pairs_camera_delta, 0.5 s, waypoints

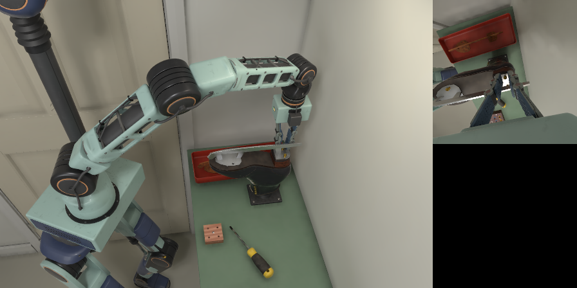R 209 -3 1117, 0 65 76, 99 -10 8, 18. Base. Camera 1891, 0 -65 -76

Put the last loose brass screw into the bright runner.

position x=-8 y=-37 z=-47 rotation rx=+0.0 ry=+3.6 rz=+4.1 | base forward=+0 left=+0 turn_left=+0.0
